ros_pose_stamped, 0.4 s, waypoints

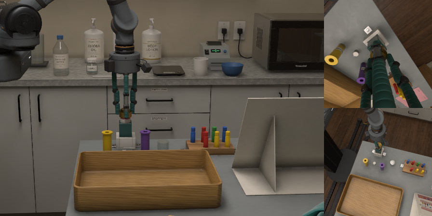R 479 20 124, 0 0 -100, -8 100 0, 40. Camera 460 -1724 629, 8 96 -27, 100 -8 1
pose: {position: {x: 0.4795, y: 0.0195, z: 0.1240}, orientation: {x: -0.039, y: 0.999, z: -0.001, w: 0.002}}
gripper: {position: 0.0404}

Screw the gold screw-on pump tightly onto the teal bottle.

pose: {position: {x: 0.4794, y: 0.0192, z: 0.1185}, orientation: {x: -0.039, y: 0.999, z: -0.001, w: 0.002}}
gripper: {position: 0.0318}
